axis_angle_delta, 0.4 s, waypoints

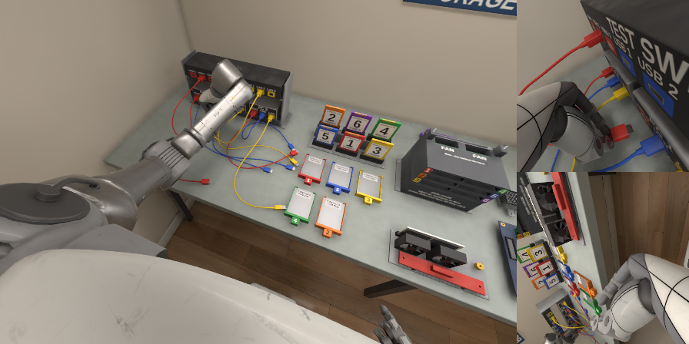R 230 -224 89, 62 71 31, 49 -4 -87, 9, tips 16 33 135, 16 68 135, 7 47 80, -11 44 71. L 713 449 49, 15 -9 -98, 3 -100 9, 0, tips 17 -43 133, 20 -60 135, 7 -49 67, -11 -47 60. Base. Head 22 55. Camera 120 27 635, 53 22 -82, 38 -93 0

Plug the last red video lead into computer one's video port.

right position: 0.0 0.0 0.0; rotation: -0.42 -0.86 0.28 0.1; gripper: 0.9; thumb: 0.0 0.0 -0.1; index: 0.0 0.0 0.0; middle: 0.0 0.0 0.0; ring: 0.0 0.0 0.0
left position: 0.2 0.1 0.1; rotation: 0.50 -0.66 -0.56 0.3; thumb: 0.2 -2.2 -0.9; index: 0.2 2.2 -1.0; middle: 0.0 0.1 0.1; ring: 0.0 0.0 0.0
base: 0.0 0.0 0.0
